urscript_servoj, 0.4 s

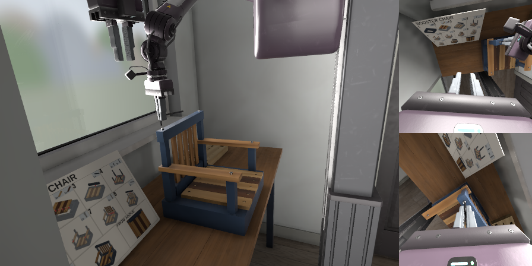R joints 114 -5 -130 91 -47 23 -56, 452 43 383, 0 0 -100, 88 -47 0, 4. L joints 140 53 -122 122 -84 29 -42, 402 240 575, 0 0 -100, -24 -97 0, 20. Torso joints 945. Base. Camera 12 694 546, 41 -87 -29, -91 -41 -7
servoj([1.9819, -0.0938, -2.2714, 1.5809, -0.8215, 0.4013, -0.9694]) # right
rq_move(245) # right
servoj([2.4452, 0.9299, -2.1316, 2.1241, -1.4663, 0.5034, -0.7384]) # left
rq_move(208) # left
set_torso([0.945])
set_base([0.000, 0.000, 0.0000])

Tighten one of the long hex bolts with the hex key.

servoj([1.9455, -0.0805, -2.2372, 1.5722, -0.8698, 0.3731, -0.9426]) # right
servoj([2.4476, 0.9302, -2.1308, 2.1237, -1.4685, 0.5058, -0.7397]) # left
set_torso([0.944])
set_base([0.000, 0.000, -0.0004])
